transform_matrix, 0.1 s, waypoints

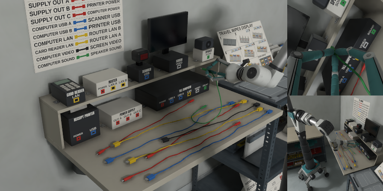R 404 -666 1034, 78 -57 -24, -19 15 -97, 2, tips 0 -9 200, 6 3 200, -6 3 200. Base. Camera 107 860 1621, 35 -84 -42, -93 -38 -1
matrix: -0.591 -0.194 0.783 0.404 -0.807 0.150 -0.571 -0.666 -0.006 -0.970 -0.245 1.034; gripper: 0.002; thumb: 0.000 -0.009 0.200; index: 0.006 0.003 0.200; middle: -0.006 0.003 0.200
base: 0.000 0.000 0.000

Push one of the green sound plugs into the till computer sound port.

matrix: -0.576 -0.189 0.795 0.374 -0.817 0.138 -0.560 -0.721 -0.004 -0.972 -0.233 0.970; gripper: 0.000; thumb: 0.000 -0.004 0.198; index: -0.001 0.000 0.198; middle: 0.002 -0.002 0.196
